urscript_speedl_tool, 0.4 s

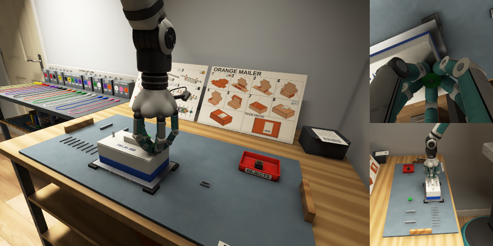R -63 233 407, 0 100 0, -21 0 -98, 19, tips 0 -17 147, 17 -6 147, 11 14 147, -10 15 147, -17 -6 146. Base. Camera 338, 2 38 92, 100 -5 0

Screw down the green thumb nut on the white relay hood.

speedl(in_tool([0.001, 0.000, 0.000, 0.00, 0.00, -0.07]), a=5)
rq_move(227)
set_thumb([0.000, -0.028, 0.014])
set_index([0.037, -0.015, 0.021])
set_middle([0.025, 0.028, 0.021])
set_ring([-0.026, 0.026, 0.018])
set_little([-0.038, -0.005, 0.021])
set_base([0.000, 0.000, 0.000])
